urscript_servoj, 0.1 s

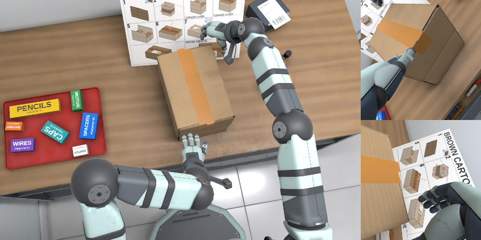R joints 105 7 27 32 3 -47 -49, 722 -146 225, 0 0 -100, 77 64 0, 70, tips 12 -2 104, 18 81 105, 3 80 105, -10 81 102. L joints 130 3 76 129 69 1 28, 351 -14 218, -17 2 -99, -98 12 17, 25, tips 47 -87 63, 22 -120 81, 4 -129 86, -15 -122 82. Torso joints 782. Base. Camera 231 59 1222, 25 -5 -97, -18 -98 1
servoj([1.8368, 0.1304, 0.4716, 0.5586, 0.0532, -0.8221, -0.8565]) # right
rq_move(33) # right
set_thumb([0.012, -0.002, 0.104]) # right
set_index([0.018, 0.081, 0.105]) # right
set_middle([0.003, 0.080, 0.105]) # right
set_ring([-0.010, 0.081, 0.102]) # right
servoj([2.2610, 0.0589, 1.3212, 2.2502, 1.2066, 0.0094, 0.4906]) # left
rq_move(177) # left
set_thumb([0.047, -0.087, 0.063]) # left
set_index([0.022, -0.120, 0.081]) # left
set_middle([0.004, -0.129, 0.086]) # left
set_ring([-0.015, -0.122, 0.082]) # left
set_torso([0.782])
set_base([0.000, 0.000, 0.0000])

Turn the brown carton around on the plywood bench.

servoj([1.7793, 0.1324, 0.4773, 0.5447, 0.0280, -0.7769, -0.8628]) # right
rq_move(34) # right
set_thumb([0.013, -0.002, 0.104]) # right
set_ring([-0.010, 0.080, 0.102]) # right
servoj([2.2029, 0.0152, 1.2624, 2.2429, 1.1881, 0.0848, 0.5167]) # left
set_thumb([0.046, -0.088, 0.063]) # left
set_index([0.022, -0.121, 0.081]) # left
set_ring([-0.015, -0.121, 0.082]) # left
set_base([0.000, 0.000, -0.0004])
